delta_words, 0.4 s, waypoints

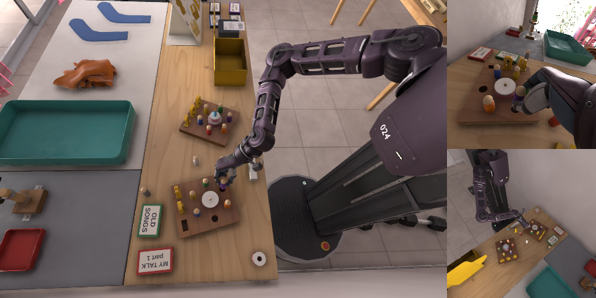R 29 688 239, -5 87 -48, -99 1 11, 9, tips 13 24 104, 13 54 106, 5 38 54, -8 35 48, -18 34 43. Camera 775, 4 88 47, 100 -4 0

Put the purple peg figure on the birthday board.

R left 2 down 20 away 2 tipaway 0 close 9t501508498i501492498m500500501r500499501l500500500
